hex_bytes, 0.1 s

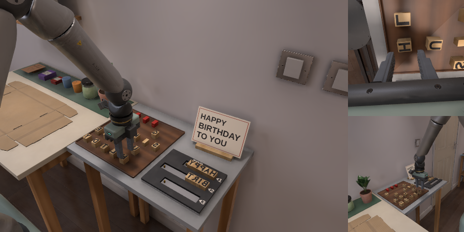R -150 588 670, 0 100 0, 56 0 83, 38. Base. Camera 645, 1 56 83, 100 -2 0

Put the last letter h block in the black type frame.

8227FA819800800800A7C800800800
